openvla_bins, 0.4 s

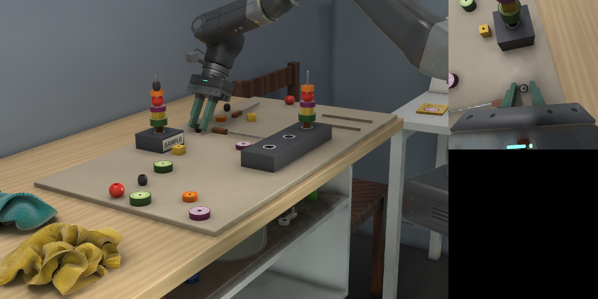R -65 -63 1585, -31 95 -8, -74 -19 64, 28. Base. Camera 461, -3 -95 -31

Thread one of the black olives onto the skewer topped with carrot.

128 130 129 128 128 128 55 128 128 128
